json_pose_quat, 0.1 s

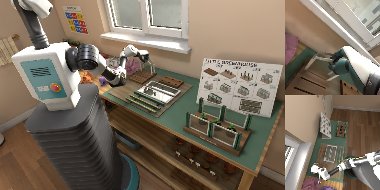R 644 -420 906, 22 -21 -95, 71 -64 31, 0, tips 15 39 124, 23 53 125, 6 53 125, -10 40 58, -21 40 53. Base. Camera -773 -498 1555, 81 8 -58, 1 -99 -13
{"arm": {"position": [0.644, -0.420, 0.906], "rotation": [0.142, 0.903, 0.400, 0.060], "gripper": 0.000, "thumb": [0.015, 0.039, 0.124], "index": [0.023, 0.053, 0.125], "middle": [0.006, 0.053, 0.125], "ring": [-0.010, 0.040, 0.058], "little": [-0.021, 0.040, 0.053]}, "base": [0.000, 0.000, 0.000]}

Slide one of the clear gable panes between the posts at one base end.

{"arm": {"position": [0.645, -0.419, 0.911], "rotation": [0.123, 0.906, 0.401, 0.056], "thumb": [0.016, 0.052, 0.119], "index": [0.022, 0.047, 0.123], "middle": [0.006, 0.046, 0.122], "ring": [-0.010, 0.041, 0.057], "little": [-0.021, 0.040, 0.052]}}
